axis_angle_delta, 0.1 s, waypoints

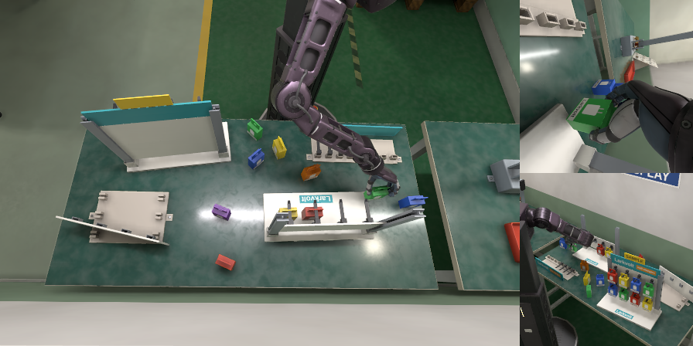R 497 -208 95, 50 -28 -82, 49 87 0, 49, tips 13 7 105, 18 69 105, 3 69 105, -11 67 102, -23 65 92. Base. Camera 434 -696 920, -25 24 -94, 60 80 4

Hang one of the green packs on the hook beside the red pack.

position: -4.2 -4.0 1.2; rotation: 0.07 0.37 0.93 1.4; gripper: 3.5; thumb: 0.0 0.8 0.0; index: 0.0 -0.3 0.0; middle: 0.0 -0.3 -0.1; ring: 0.0 0.1 0.1; little: 0.0 0.0 0.0
base: 0.0 -0.1 0.0
